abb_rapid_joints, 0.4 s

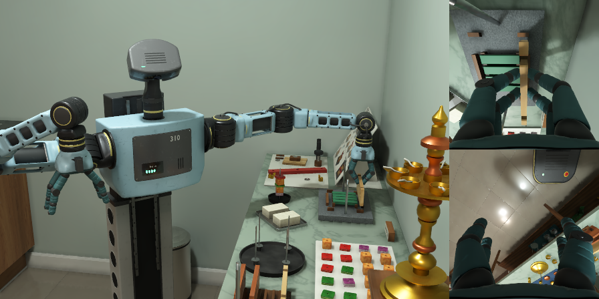R joints 134 84 -99 125 -64 115 137, 320 -326 295, 0 0 -100, 0 100 0, 112, tips 19 -66 131, 19 66 131, -19 66 131, -19 -66 131. L joints 85 102 -87 55 -88 89 0, 226 753 115, 0 0 -100, 67 74 0, 5, tips 19 10 130, 19 -11 130, -19 -11 131, -19 10 130. Torso joints 649. Base. Camera 1492 -631 776, -81 50 -29, 53 85 0
T_ROB_R: MoveAbsJ [133.8,83.7,-98.5,124.8,-64.4,115.4,136.6], vmax, fine, tool0;
T_ROB_R: g_MoveTo 111.7;
T_ROB_R: Set_thumb [18.6,-65.9,131.1];
T_ROB_R: Set_index [18.6,65.7,131.2];
T_ROB_R: Set_middle [-18.6,65.7,131.2];
T_ROB_R: Set_ring [-18.6,-65.7,131.2];
T_ROB_L: MoveAbsJ [85.0,102.1,-87.2,54.8,-88.0,89.0,0.3], vmax, fine, tool0;
T_ROB_L: g_MoveTo 5.0;
T_ROB_L: Set_thumb [18.8,10.1,130.0];
T_ROB_L: Set_index [18.6,-11.2,130.2];
T_ROB_L: Set_middle [-18.6,-10.7,130.6];
T_ROB_L: Set_ring [-18.6,10.4,130.5];
Set_torso [649.1];
Set_base [0.0,0.0,0.0];

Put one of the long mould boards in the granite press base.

T_ROB_L: MoveAbsJ [84.8,101.1,-87.8,52.2,-87.2,88.9,-1.8], vmax, fine, tool0;
T_ROB_L: g_MoveTo 0.0;
T_ROB_L: Set_thumb [18.8,-13.2,117.7];
T_ROB_L: Set_index [18.6,26.6,101.4];
T_ROB_L: Set_middle [-18.6,28.1,99.8];
T_ROB_L: Set_ring [-18.6,-27.1,101.8];
Set_base [-0.1,0.1,0.0];
